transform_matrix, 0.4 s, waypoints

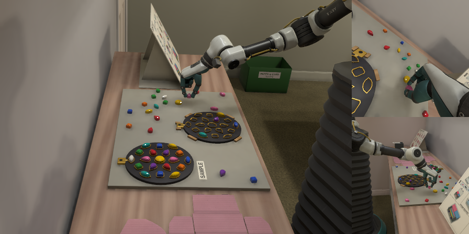R 381 -561 857, 0 0 -100, 91 -42 0, 4, tips 15 33 125, 15 60 126, 7 44 68, -10 41 61, -22 40 55. Base. Camera 951 680 1510, -34 -81 -49, -93 35 6
matrix: 0.421 0.907 -0.005 0.381 0.907 -0.421 -0.005 -0.561 -0.007 -0.002 -1.000 0.857; gripper: 0.004; thumb: 0.015 0.033 0.125; index: 0.015 0.060 0.126; middle: 0.007 0.044 0.068; ring: -0.010 0.041 0.061; little: -0.022 0.040 0.055
base: 0.000 0.000 0.000

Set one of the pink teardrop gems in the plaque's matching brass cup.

matrix: 0.848 0.529 0.002 0.362 0.529 -0.848 -0.003 -0.481 0.000 0.004 -1.000 0.859; gripper: 0.000; thumb: 0.016 0.040 0.123; index: 0.016 0.053 0.124; middle: 0.006 0.044 0.068; ring: -0.010 0.040 0.062; little: -0.021 0.040 0.055
